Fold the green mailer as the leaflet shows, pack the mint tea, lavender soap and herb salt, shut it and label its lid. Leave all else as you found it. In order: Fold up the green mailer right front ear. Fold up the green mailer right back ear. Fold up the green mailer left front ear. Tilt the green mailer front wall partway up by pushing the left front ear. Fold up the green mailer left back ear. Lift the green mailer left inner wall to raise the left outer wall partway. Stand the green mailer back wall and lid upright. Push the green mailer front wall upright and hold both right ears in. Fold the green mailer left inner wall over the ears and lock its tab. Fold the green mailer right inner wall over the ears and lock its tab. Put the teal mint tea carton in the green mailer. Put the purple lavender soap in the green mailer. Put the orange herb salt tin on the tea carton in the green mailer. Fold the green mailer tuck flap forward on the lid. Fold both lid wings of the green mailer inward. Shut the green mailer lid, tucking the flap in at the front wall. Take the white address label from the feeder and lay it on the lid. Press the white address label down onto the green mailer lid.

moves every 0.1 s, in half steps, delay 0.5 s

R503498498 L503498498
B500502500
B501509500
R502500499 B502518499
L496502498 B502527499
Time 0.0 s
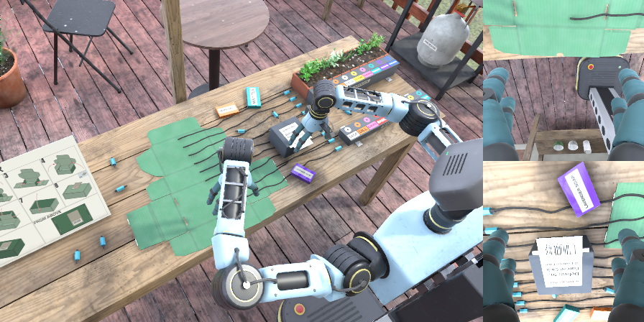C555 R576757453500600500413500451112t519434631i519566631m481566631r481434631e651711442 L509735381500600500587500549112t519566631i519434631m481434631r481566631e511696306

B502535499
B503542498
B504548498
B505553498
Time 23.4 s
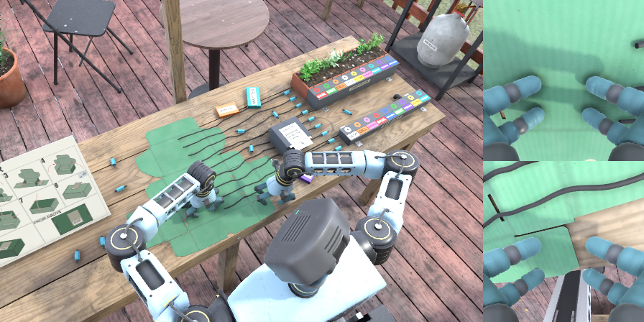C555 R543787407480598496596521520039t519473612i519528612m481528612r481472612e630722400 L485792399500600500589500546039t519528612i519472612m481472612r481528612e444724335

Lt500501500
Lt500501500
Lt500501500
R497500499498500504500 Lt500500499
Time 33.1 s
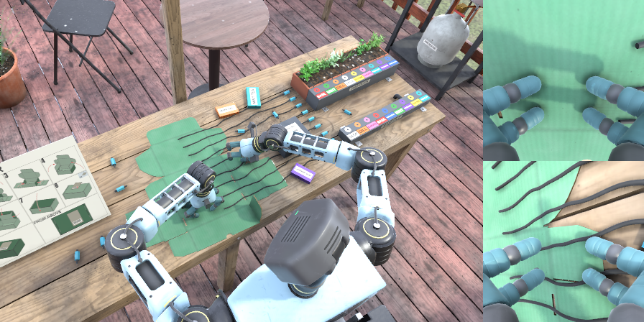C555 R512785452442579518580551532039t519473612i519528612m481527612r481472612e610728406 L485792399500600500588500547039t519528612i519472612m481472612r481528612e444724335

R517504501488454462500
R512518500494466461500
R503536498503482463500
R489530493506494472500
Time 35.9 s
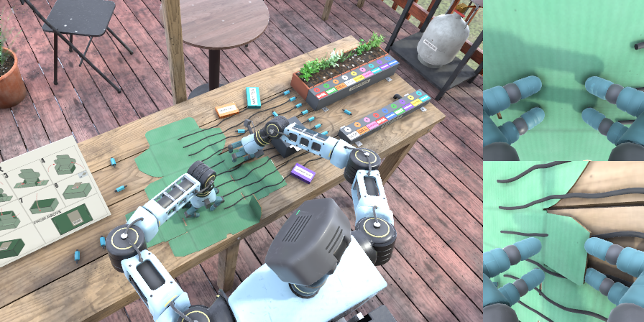C555 R513786451441581499570552549038t519473612i519527611m481528612r481472612e605730406 L485792399500600500588500547038t519527612i519472612m481472612r481527612e444724336

R479492508499530506500 Lt500504502
R482482504485514502500
R483468499471498502500 Lm500497504
R474456488470482505500 Li500496503
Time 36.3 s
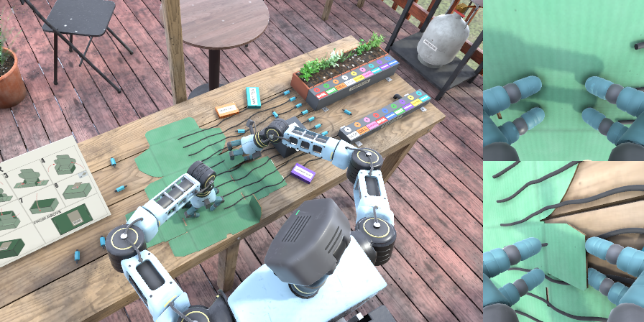C555 R512786453440580510577554532039t519473612i519528612m481528612r481472612e607729406 L485792399500600501588500547038t519527612i519472612m481473612r481527612e444724335

R462452477480472506500
R447456467491468508500 Lr500506503
R435464460496470509500 Lm500496504
R429482457499470506500
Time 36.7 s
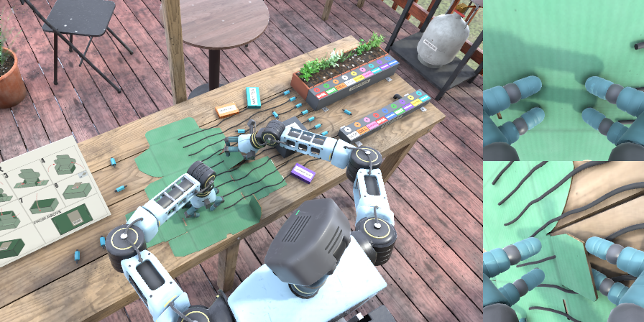C555 R509784455441579515580557516039t519473612i519528612m481528612r481472612e606728407 L485792399500600501588500547039t519527612i519472612m481473612r481527612e444724336

R427500456499474503500
R431516461 L501520497i500496502
R438532466500496500500 Lt500504501
R447570472 L501524497
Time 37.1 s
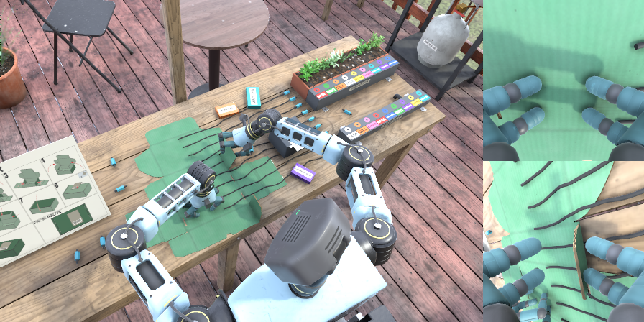C555 R502776450437578497575562521039t519473612i519528612m481528612r481472612e599727408 L485792399500600501588500547039t519528612i519472612m481473612r481527612e444724336

R459588476502500499500
R486518500498500504500 L503510493
R516424518495502503500 L503488489500498500500
R538396486501498483500m500502502 L486456478501498497500
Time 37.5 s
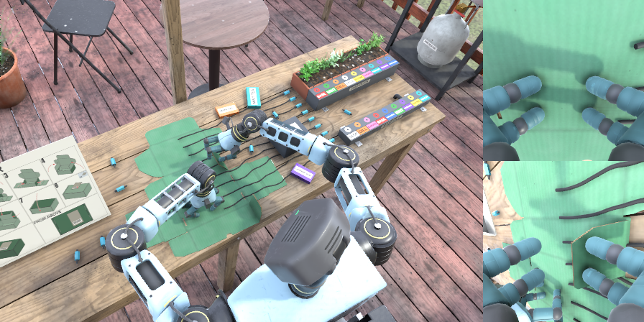C555 R490776443437576487571564531039t519473612i519528612m481528612r481472612e589728407 L485792399500600501588500547039t519528612i519472612m481472612r481528612e444724336

R548424430511492458500 L464428466503500493500t500501500i500499500m500498501r500502501
R549464389518488442500e511422514 L433434443503502479500t500497499i500505498m500505497r500494498
R546484381519488436500e485430507 L410464424505502466500t500494497i500509496m500510494r500490495
R547486379519486432500 L404486418504502462500t500499500i500502500m500501500r500498500
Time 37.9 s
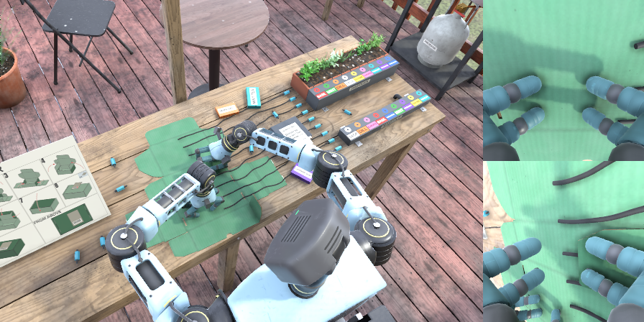C555 R484783440436576487570564530039t519473612i519528612m481526611r481472612e582733405 L485792399500600500588500547040t519528612i519472612m481473612r481528612e444724336

R547486379519486429500 L405488420506502461500t500497498i500504498m500504498r500496498
R544516392517488437500 L400482419504506457500t500503501i500496501m500496501r500503501
R537558416514490451500 L399480417506506456500
R522602453 L434500417505488478500m500497500r500503500
